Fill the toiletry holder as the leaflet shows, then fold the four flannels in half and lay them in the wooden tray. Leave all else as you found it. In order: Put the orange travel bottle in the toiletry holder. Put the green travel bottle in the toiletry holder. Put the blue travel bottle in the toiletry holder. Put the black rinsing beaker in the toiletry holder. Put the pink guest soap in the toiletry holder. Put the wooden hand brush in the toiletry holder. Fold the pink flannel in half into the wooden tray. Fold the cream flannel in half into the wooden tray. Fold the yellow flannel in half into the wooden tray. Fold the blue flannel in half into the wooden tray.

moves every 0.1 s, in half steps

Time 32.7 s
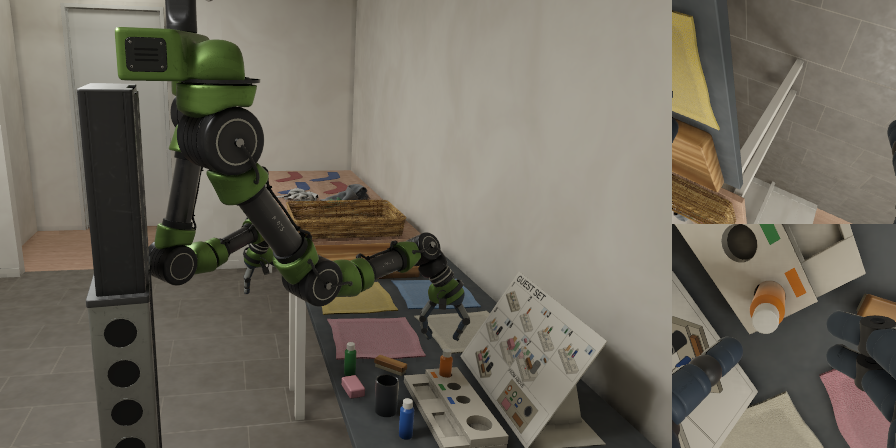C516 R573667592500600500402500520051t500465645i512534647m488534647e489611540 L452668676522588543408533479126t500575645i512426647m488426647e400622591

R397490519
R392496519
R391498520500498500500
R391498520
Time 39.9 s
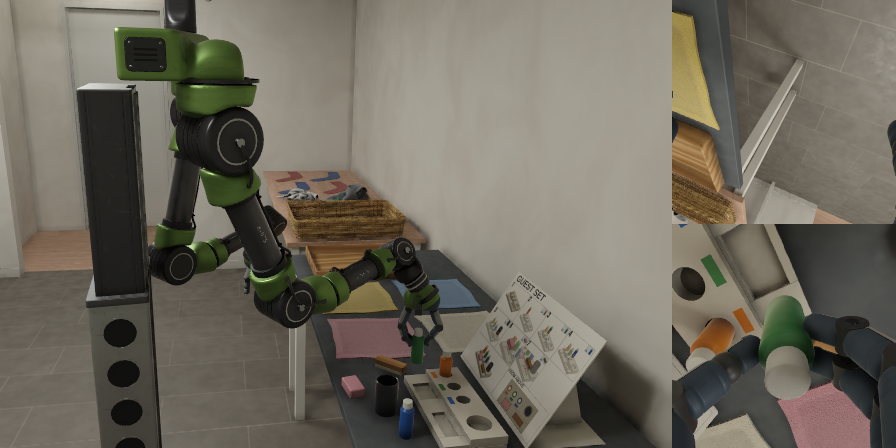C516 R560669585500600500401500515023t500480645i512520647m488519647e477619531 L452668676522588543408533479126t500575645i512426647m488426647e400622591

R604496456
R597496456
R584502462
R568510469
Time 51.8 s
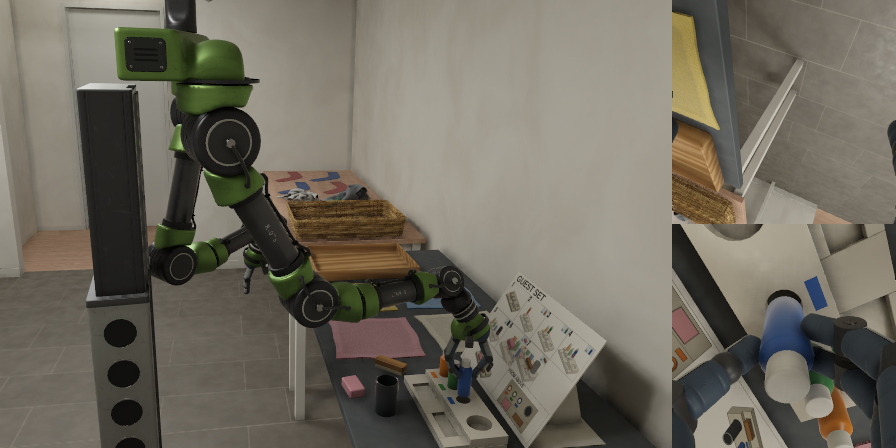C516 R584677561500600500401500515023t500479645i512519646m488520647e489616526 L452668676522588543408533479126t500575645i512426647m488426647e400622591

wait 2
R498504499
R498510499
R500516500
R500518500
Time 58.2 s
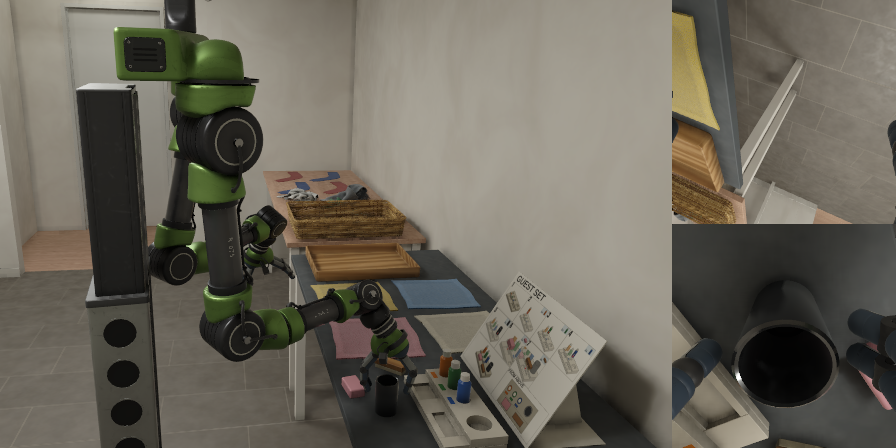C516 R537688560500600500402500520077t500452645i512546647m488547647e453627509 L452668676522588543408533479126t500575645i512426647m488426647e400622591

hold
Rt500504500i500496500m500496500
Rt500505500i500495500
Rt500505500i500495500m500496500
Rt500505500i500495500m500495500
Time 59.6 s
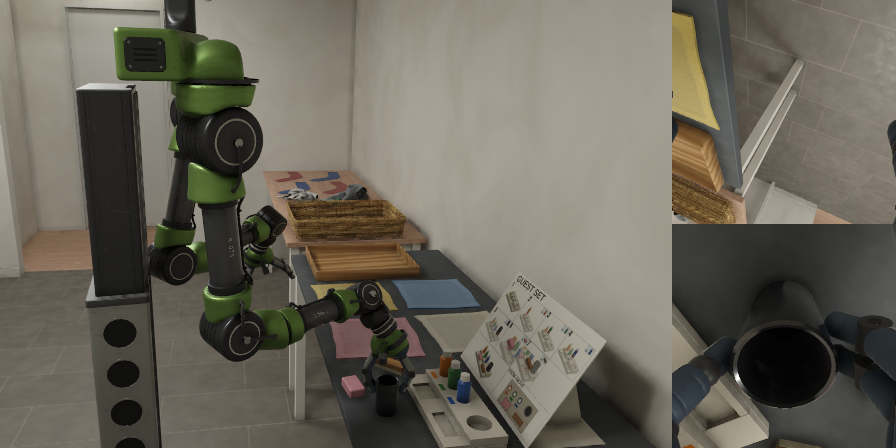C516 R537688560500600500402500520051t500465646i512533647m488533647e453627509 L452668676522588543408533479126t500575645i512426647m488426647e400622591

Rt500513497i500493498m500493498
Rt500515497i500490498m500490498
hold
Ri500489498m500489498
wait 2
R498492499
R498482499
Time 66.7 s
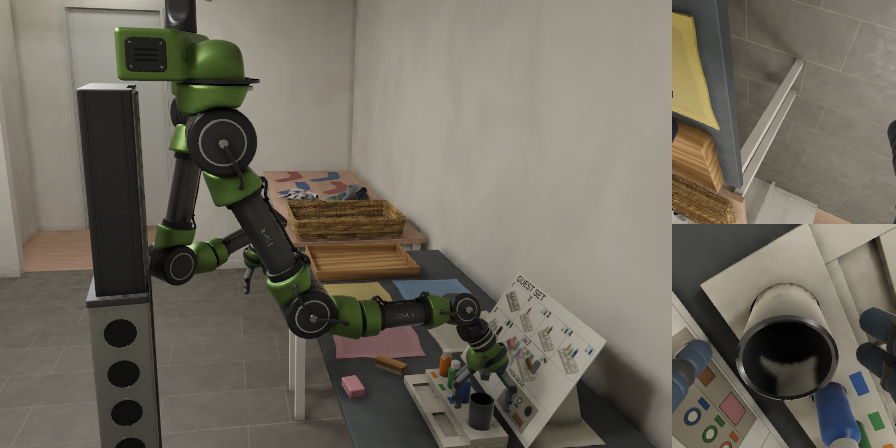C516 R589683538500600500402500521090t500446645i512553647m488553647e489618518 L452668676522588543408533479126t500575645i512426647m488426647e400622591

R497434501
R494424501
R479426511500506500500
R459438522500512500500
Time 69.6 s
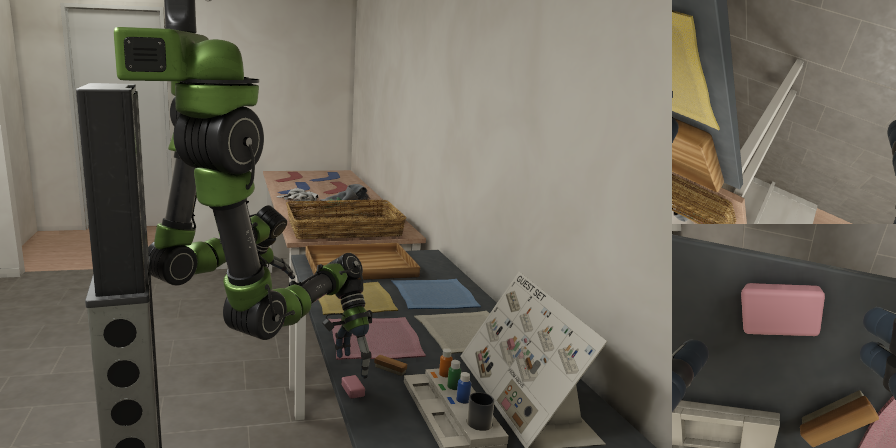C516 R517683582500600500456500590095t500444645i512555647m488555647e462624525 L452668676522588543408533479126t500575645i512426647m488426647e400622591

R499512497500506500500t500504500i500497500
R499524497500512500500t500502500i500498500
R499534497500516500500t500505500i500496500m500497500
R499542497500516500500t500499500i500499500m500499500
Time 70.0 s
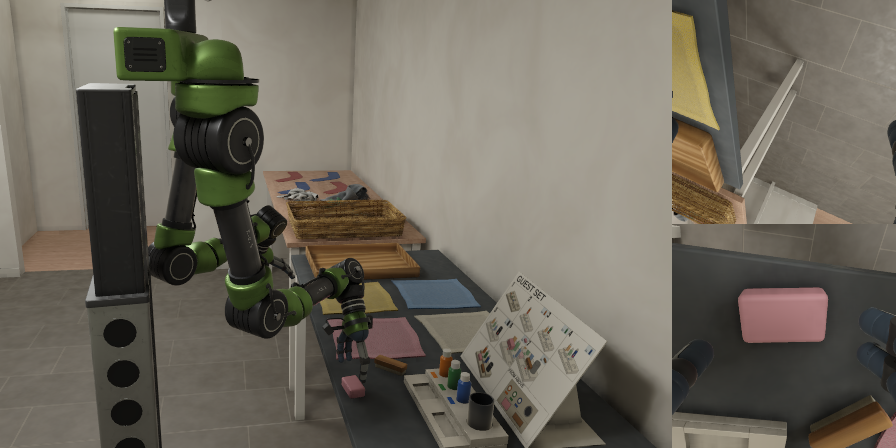C516 R517688582500600500462500592088t500448645i512552647m488553647e462624526 L452668676522588543408533479126t500575645i512426647m488426647e400622591

R499546497500516500500t500499500
R499546497i500501500
R498542499
R498534499
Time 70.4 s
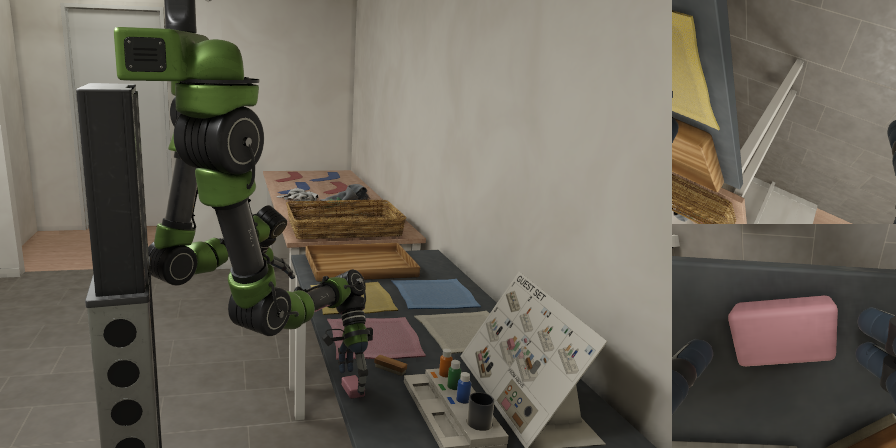C516 R517696582500600500467500595089t500446645i512552647m488553647e464623528 L452668676522588543408533479126t500575645i512426647m488426647e400622591

R498526499
hold
hold
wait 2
Rt500505500i500495500m500495500
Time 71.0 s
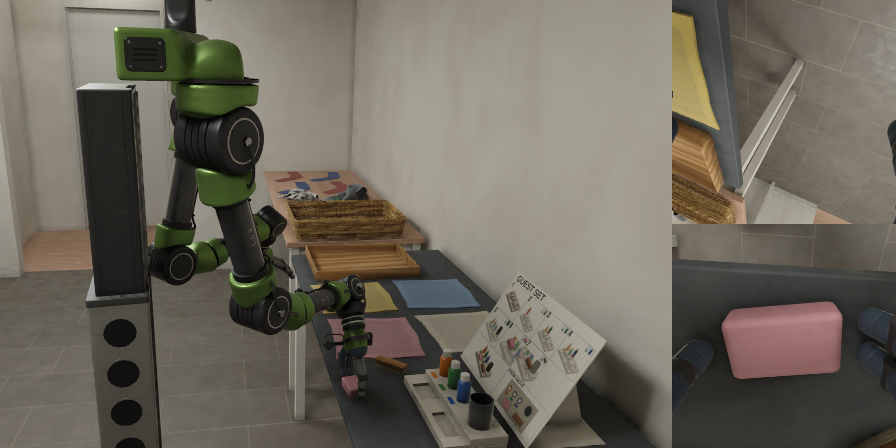C516 R517698582500600500467500595089t500446645i512552647m488553647e464623529 L452668676522588543408533479126t500575645i512426647m488426647e400622591

hold
Rt500505500i500495500
Rt500505500i500495500m500495500
Rt500505500i500495500m500495500
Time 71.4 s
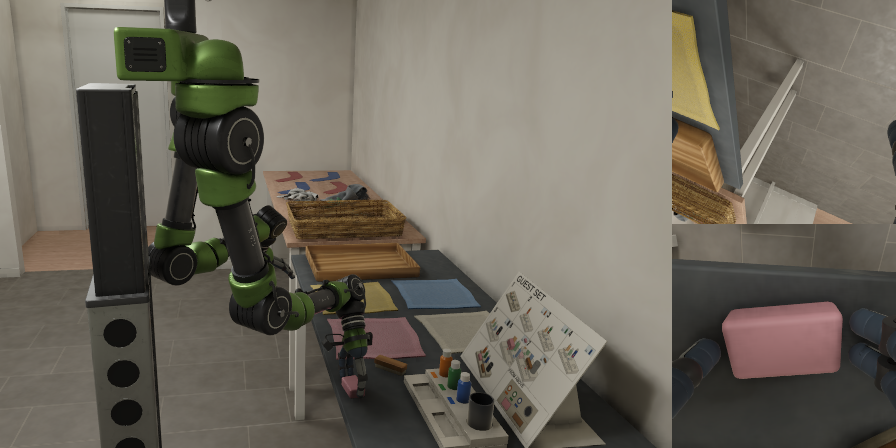C516 R517698582500600500467500595078t500452645i512547647m488547647e464623529 L452668676522588543408533479126t500575645i512426647m488426647e400622591

Rt500505500i500495500m500495500
Rt500505500i500495500m500495500
Rt500505500i500495500m500495500
Rt500501500i500495500m500495500
Rt500502500i500498500m500498500
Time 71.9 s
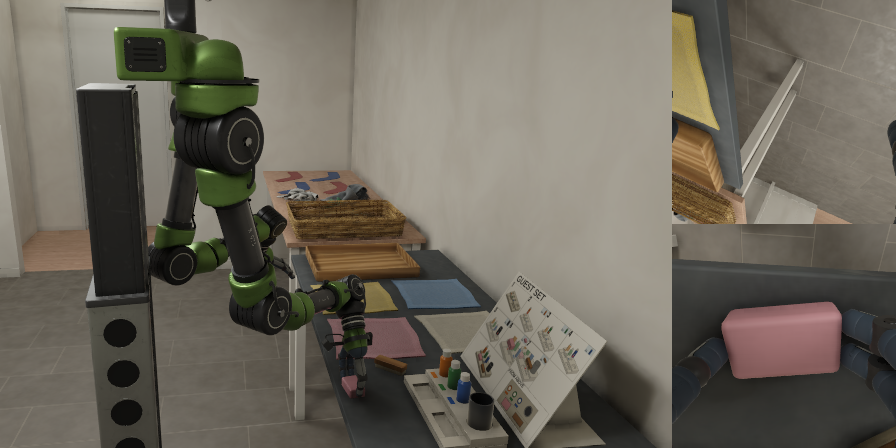C516 R517698582500600500467500595067t500457645i512541647m488541647e464623529 L452668676522588543408533479126t500575645i512426647m488426647e400622591

Rt500508499i500495499m500495499
Rt500514498i500491499m500492499
Rt500515498i500490499m500490499
Rt500515498i500488499m500489499
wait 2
R501492498m500488499
R501484498
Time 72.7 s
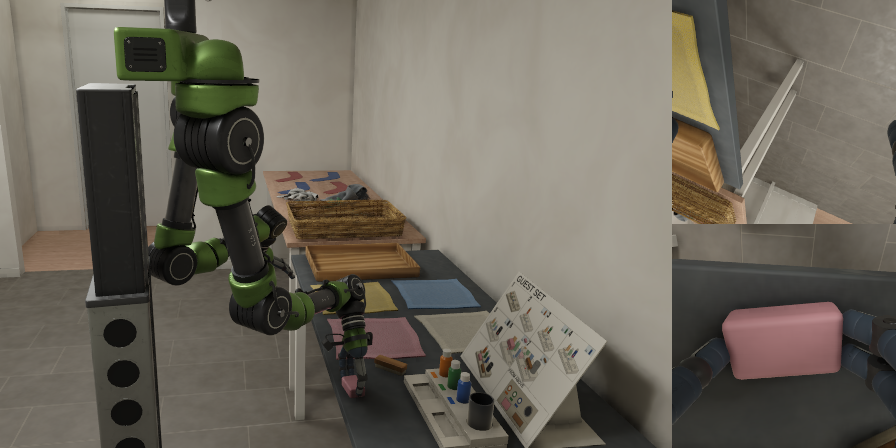C516 R517698582500600500467500594065t500459645i512541646m488541647e464623529 L452668676522588543408533479126t500575645i512426647m488426647e400622591

R504472498
R507462497
R519456495500502500500
R535456493500504500500
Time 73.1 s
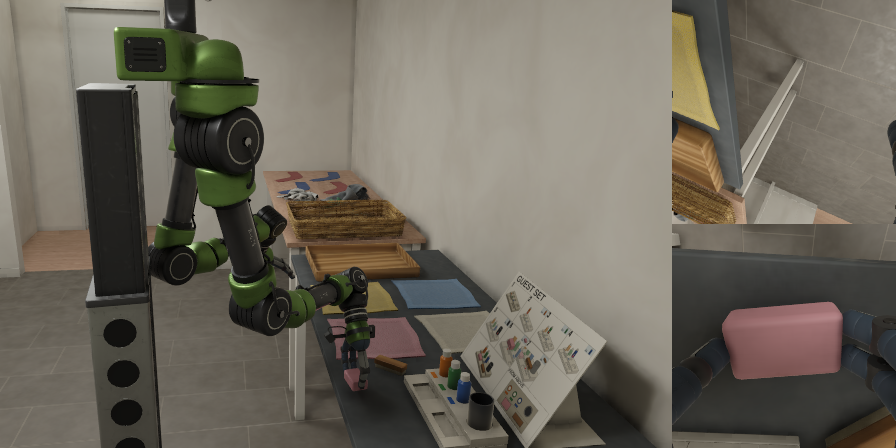C516 R519692581500600500468500595065t500459645i512541646m488541647e464623528 L451668676522588543408533479126t500575645i512426647m488426647e400622591

R557466491500506500500
R575480489500508500500
R586488487500508500500
R590492487501508498500
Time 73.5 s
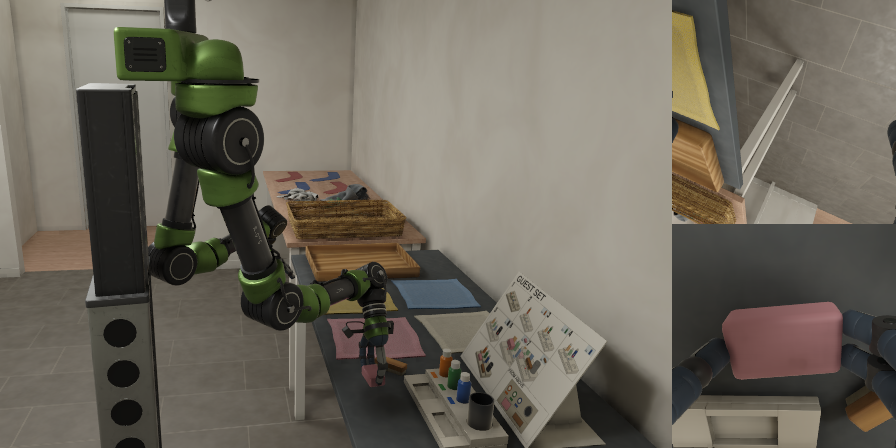C516 R532688580499600500472500596065t500459645i512541646m488541647e470621531 L452668676522588543408533479126t500575645i512426647m488426647e400622591

R591492485501508498500
R591492485501508498500
R591492485500510500500
R590492487498510499500
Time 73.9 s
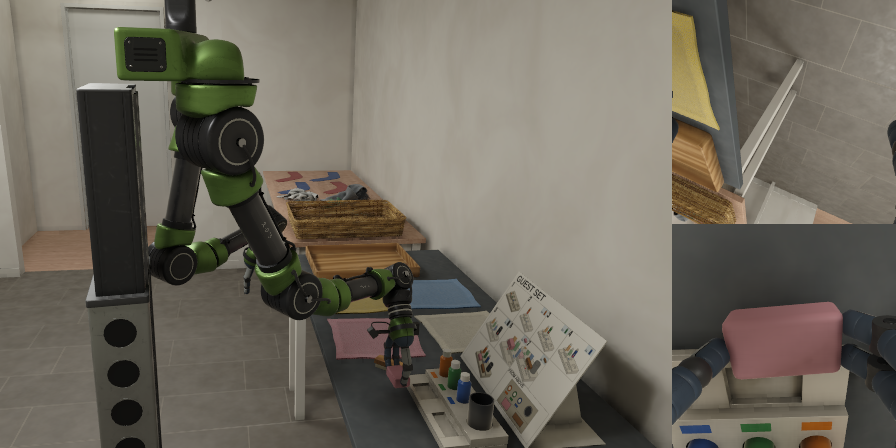C516 R547687577499600500477500597065t500459645i512541646m488541647e480617536 L452668676522588543408533479126t500575645i512426647m488426647e400622591

R584494486498508499500
R576494488499506497500
R560500490501506498500
R547504492
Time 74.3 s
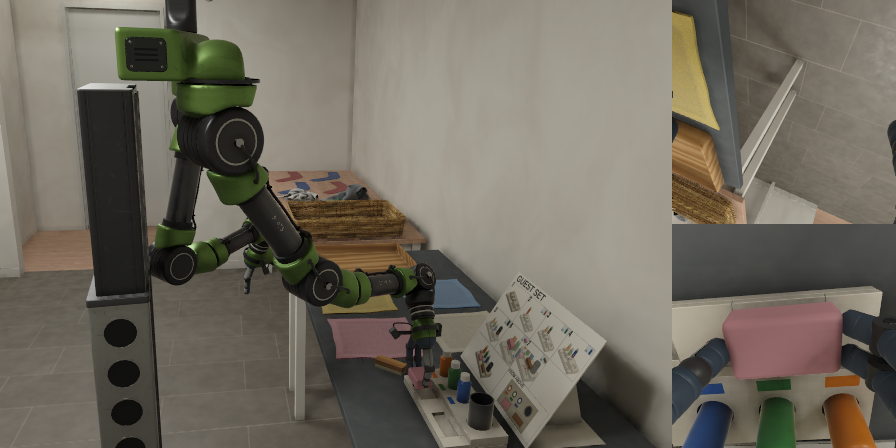C516 R559687576500600500480500598065t500459645i512541646m488541647e490611540 L452668676522588543408533479126t500575645i512426647m488426647e400622591

R526512495
R512514496500502500500
hold
R498504499
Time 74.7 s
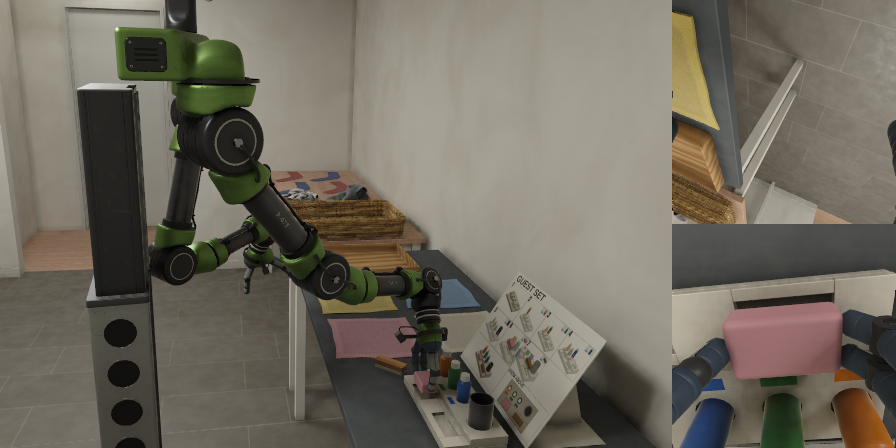C516 R562690575500600500482500598065t500459645i512541646m488541647e494608542 L452668676522588543408533479126t500575645i512426647m488426647e400622591

hold
hold
R500502500
R500508500
R500510500500498500500
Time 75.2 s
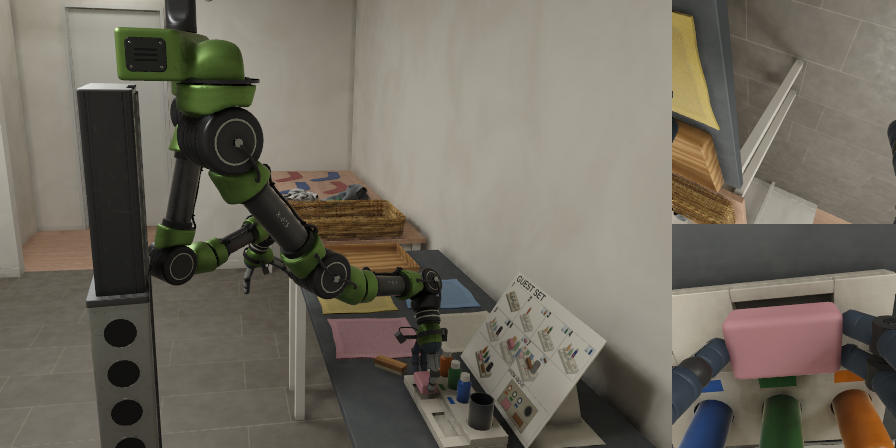C516 R563690575500600500482500598065t500459645i512541646m488541647e495607542 L452668676522588543408533479126t500575645i512426647m488426647e400622591

R500512500
R498512499
R498512499
R498512499
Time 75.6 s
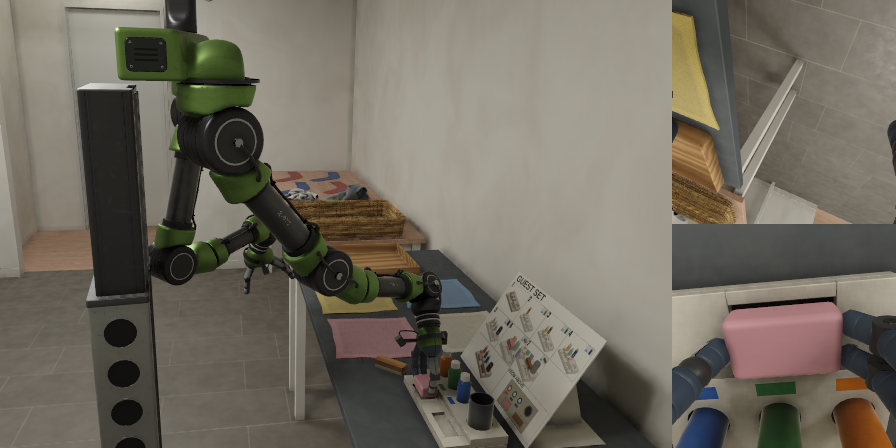C516 R563693575500600500481500598065t500459645i512541646m488541647e496606543 L452668676522588543408533479126t500575645i512426647m488426647e400622591

R498510499
R498510499
R498508499
R498506499
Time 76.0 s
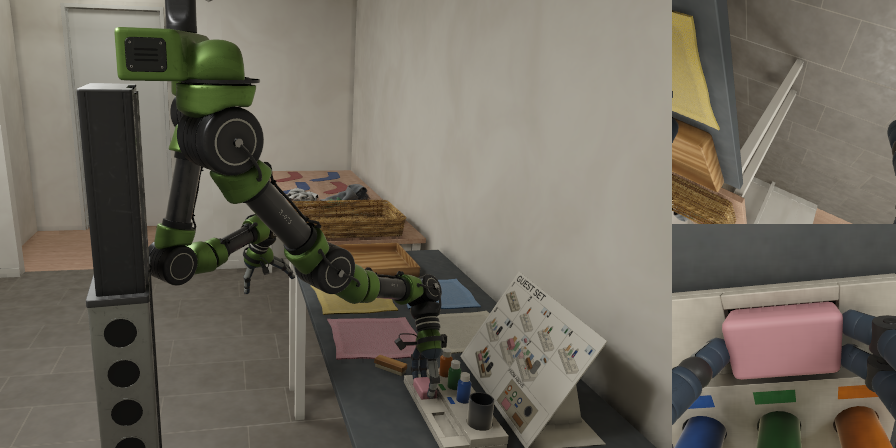C516 R563695576500600500481500598065t500459645i512541646m488541647e497605544 L452668676522588543408533479126t500575645i512426647m488426647e400622591

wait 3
Rt500511499i500491499m500491499
Rt500504500i500497500m500497500
Rt500499500i500501500m500501500
Rt500498500i500502500m500502500
Rt500497500i500503500m500503500
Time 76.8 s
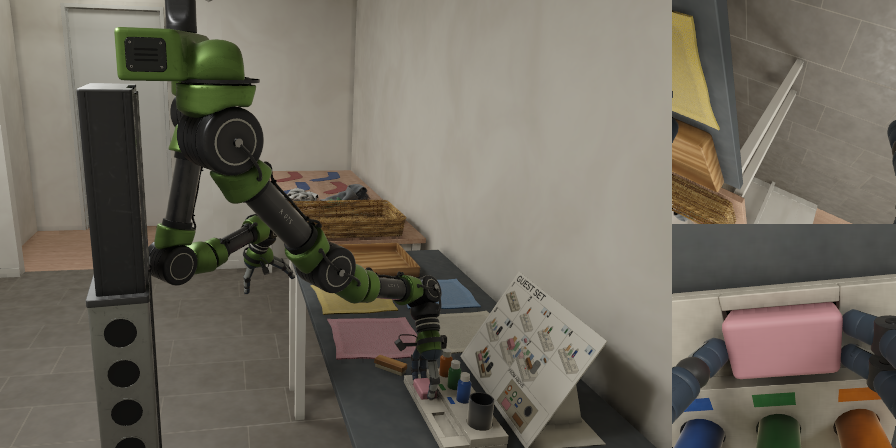C516 R563695576500600500481500598068t500457645i512542647m488542647e497605544 L452668676522588543408533479126t500575645i512426647m488426647e400622591

Rt500496500i500504500m500504500
Rt500491500i500508500m500508500
Rt500493500
hold
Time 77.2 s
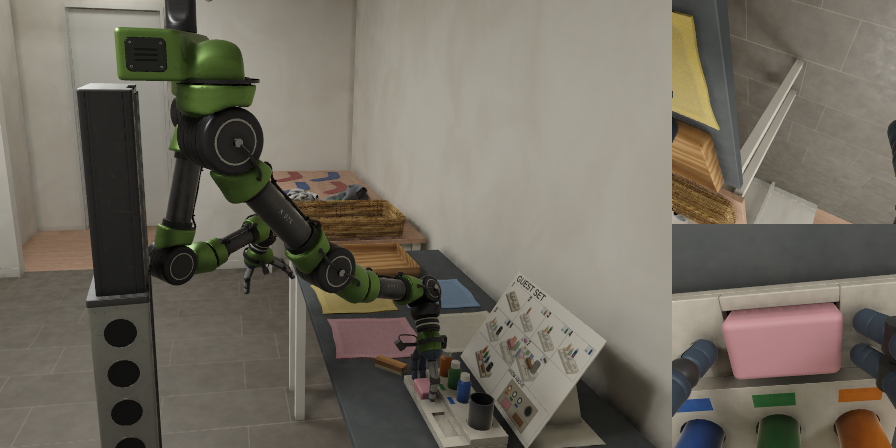C516 R563695576500600500481500598085t500449645i512550647m488550647e497605544 L452668676522588543408533479126t500575645i512426647m488426647e400622591

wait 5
R499492497t500492500i500508500m500508500
R499482497t500489500i500511500m500511500
R499468497
R498458499t500495500
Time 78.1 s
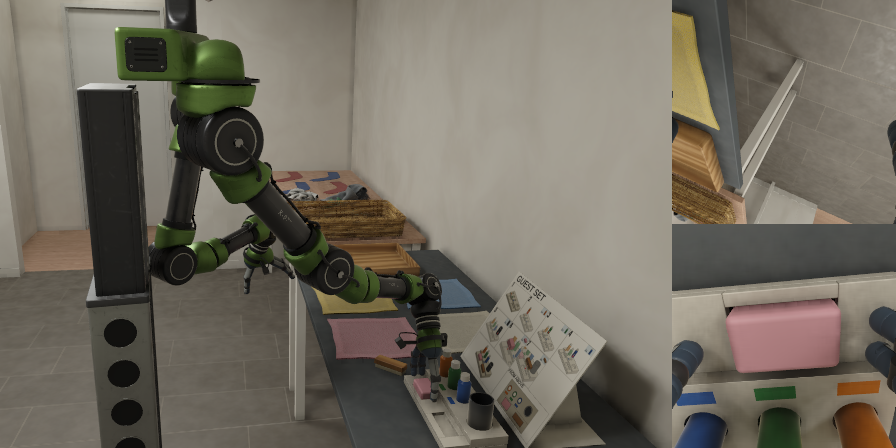C516 R563693575500600500481500598104t500439645i512560647m488560647e496606543 L452668676522588543408533479126t500575645i512426647m488426647e400622591

R494452506500496500500m500502500
R489454514500490500500
R481466528500480500500
R475478541500470500500
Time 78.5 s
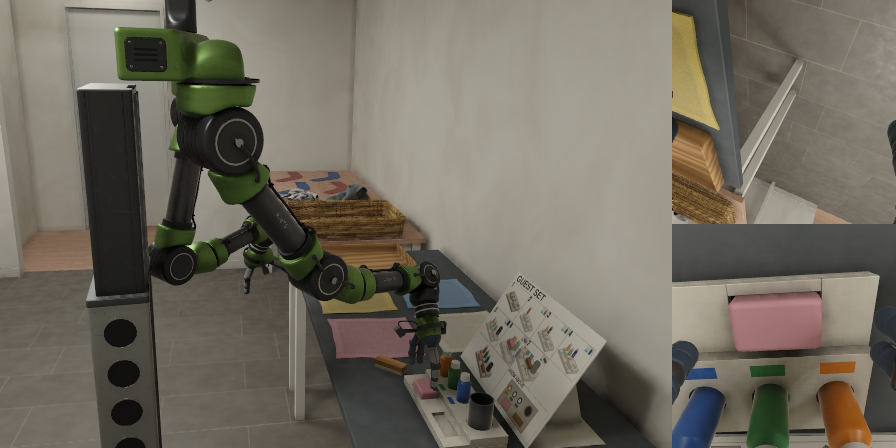C516 R562686578500600500477500597108t500437645i512561647m488562647e493609542 L452668676522588543408533479126t500575645i512426647m488426647e400622591

R469490551500464500500
R467496555500462500500
R465498556500462500500
R465498556500460500500
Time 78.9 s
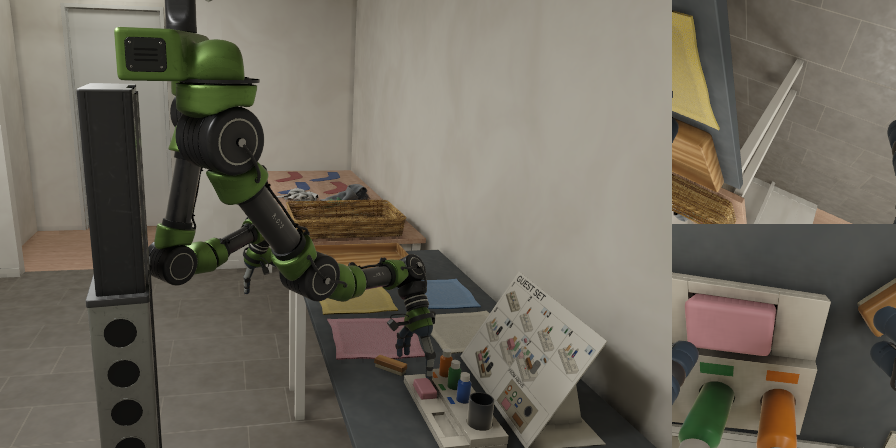C516 R556685587500600499457500590108t500437645i512561647m488562647e488610544 L452668676522588543408533479126t500575645i512426647m488426647e400622591

R464498558501460498500
R464500558503460499500
R465500556502462501500
R465500556500462500500
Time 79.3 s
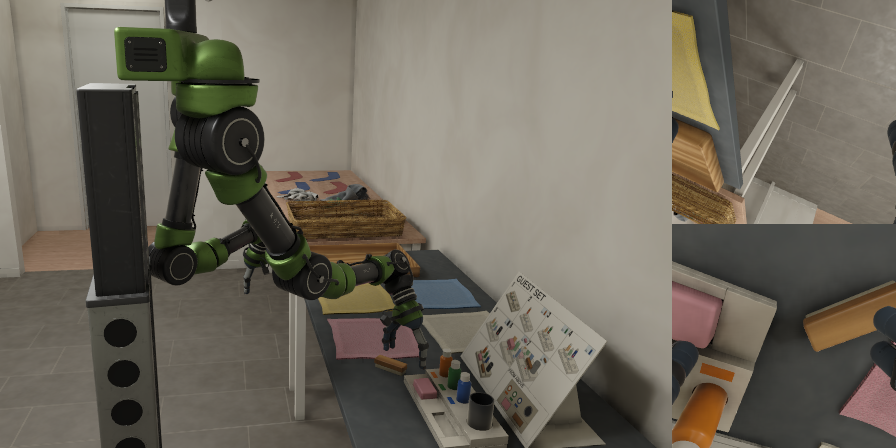C516 R551685597500600500437500578108t500437645i512561647m488562647e484610547 L452668676522588543408533479126t500575645i512426647m488426647e400622591

R465498556500462500500
R468500553500462500500
R473504544502468501500
R478512536502474501500
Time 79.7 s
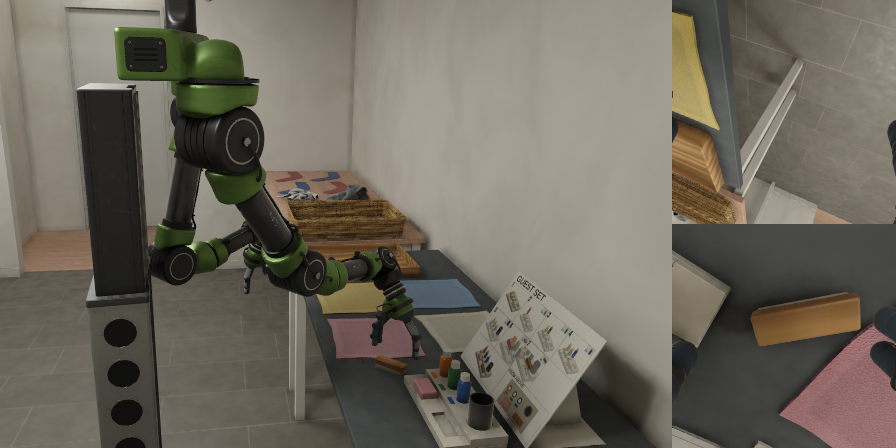C516 R546685606500600499422500562108t500437645i512561647m488562647e482610550 L452668676522588543408533479126t500575645i512426647m488426647e400622591

R486524522503484499500
R490534513
R495534504
R497528501500500500500
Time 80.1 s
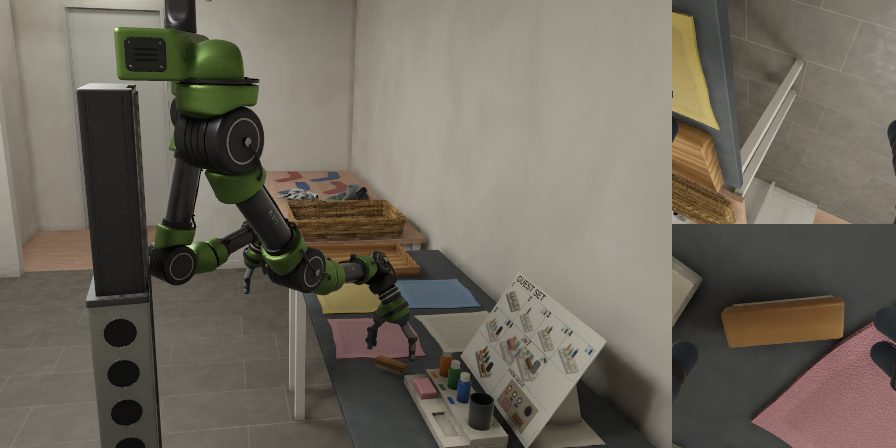C516 R544690609500600500417500556108t500437645i512561647m488562647e481609552 L452668676522588543408533479126t500575645i512426647m488426647e400622591

R499516497
hold
hold
hold
R499504497
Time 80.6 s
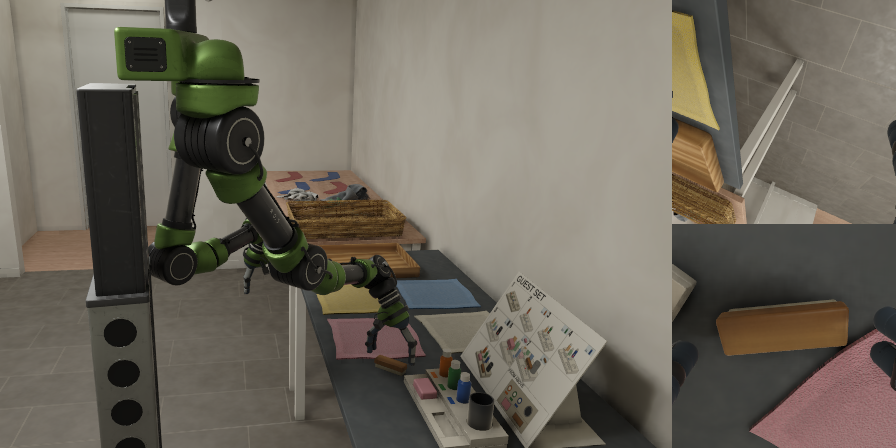C516 R544692609500600500417500556108t500437645i512561647m488562647e482608553 L452668676522588543408533479126t500575645i512426647m488426647e400622591

R499510497
R499518497
R500522500
R498524499
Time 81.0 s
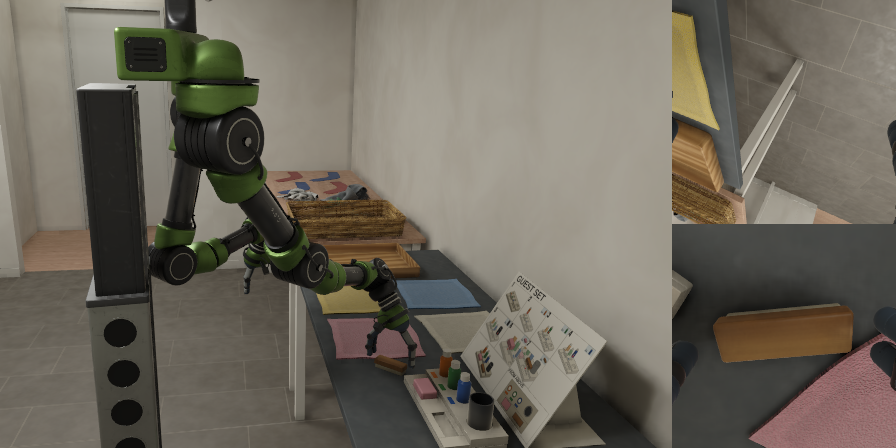C516 R544695609500600500417500557108t500437645i512561647m488562647e483607554 L452668676522588543408533479126t500575645i512426647m488426647e400622591

R498520499
hold
R499504497
hold
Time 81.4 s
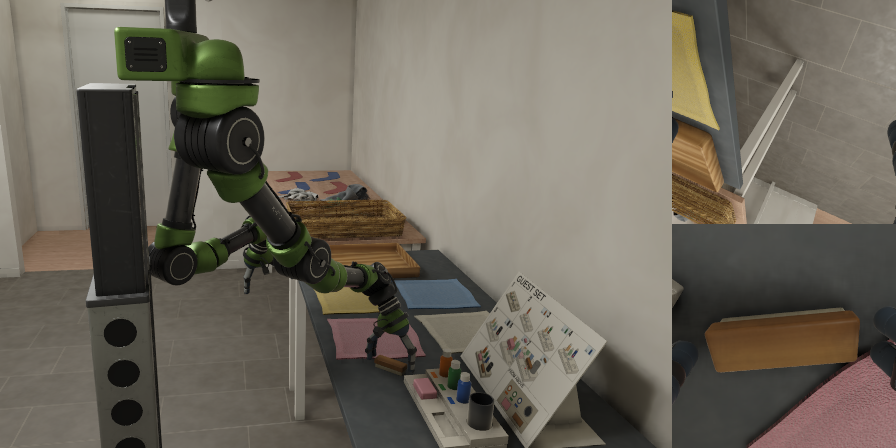C516 R544698610500600500417500556108t500437645i512561647m488562647e484605556 L452668676522588543408533479126t500575645i512426647m488426647e400622591

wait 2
Rt500505500i500496500m500496500
Rt500506500i500495500m500495500
Rt500506500i500495500
Rt500506500i500495500m500495500
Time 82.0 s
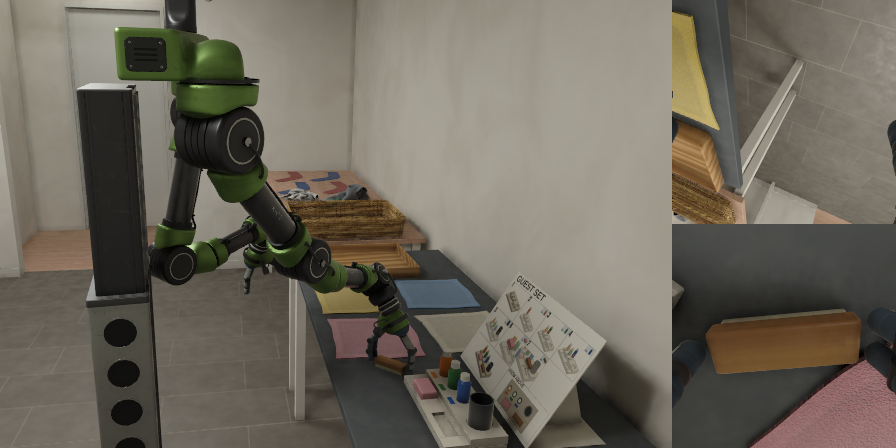C516 R544698609500600500417500556098t500442645i512557647m488558647e484605556 L452668676522588543408533479126t500575645i512426647m488426647e400622591

Rt500506500i500495500m500495500
Rt500506500i500495500m500495500
Rt500506500i500495500m500495500
Rt500501500i500499500m500495500
Rt500503500i500498500m500498500
Rt500508501i500494501m500496501
Rt500513501i500491501m500493501
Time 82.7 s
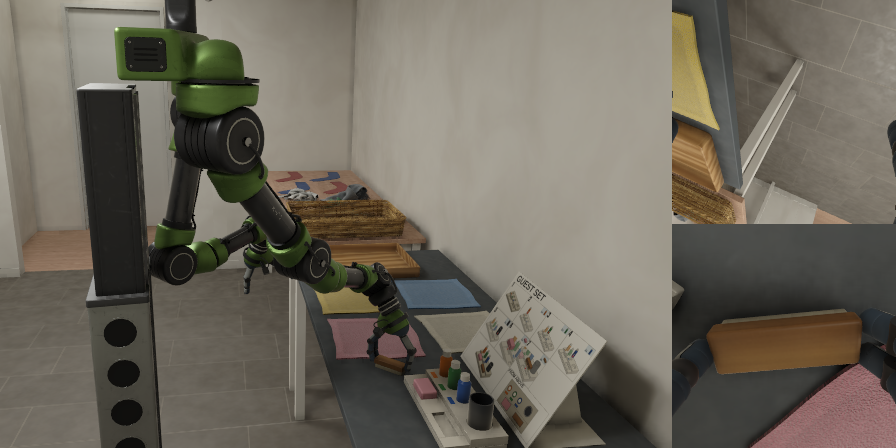C516 R544698609500600500417500556086t500449645i512552647m488553647e484605556 L452668676522588543408533479126t500575645i512426647m488426647e400622591

Rt500513500i500490500m500491500
Ri500489500m500490500
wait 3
R498490499500502500500
R498482499
R498466499500504500500
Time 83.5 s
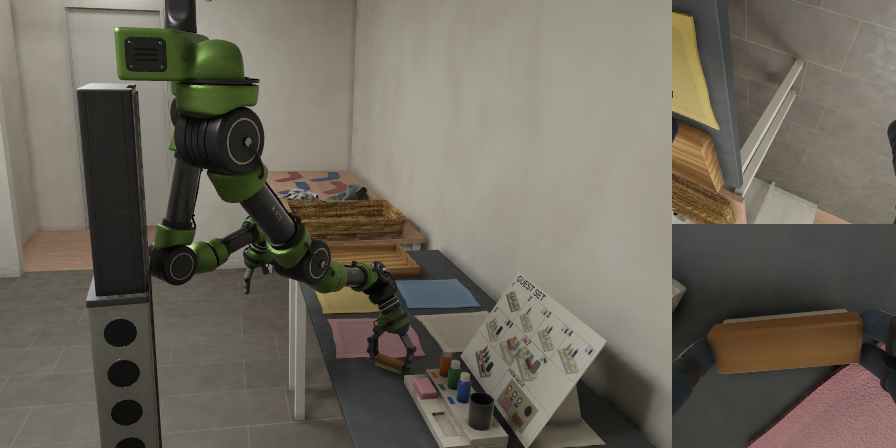C516 R544696610500600500418500557085t500450645i512552647m488552647e484605555 L452668676522588543408533479126t500575645i512426647m488426647e400622591

R499454497500506500500
R501440494500508500500
R501436487500510500500
R506442475500516500500
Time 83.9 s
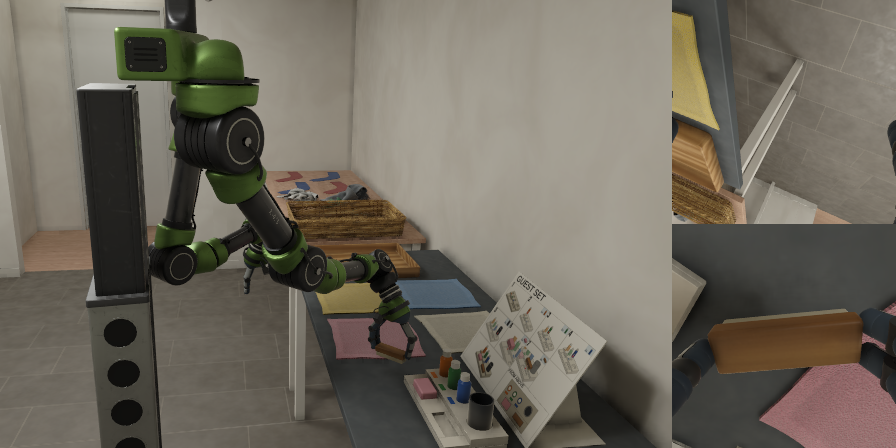C516 R544688609500600500420500560085t500450645i512552647m488552647e482608552 L452668676522588543408533479126t500575645i512426647m488426647e400622591

R511456462500524500500
R518474443500532500500
R523486428500538500500
R528496416500540500500
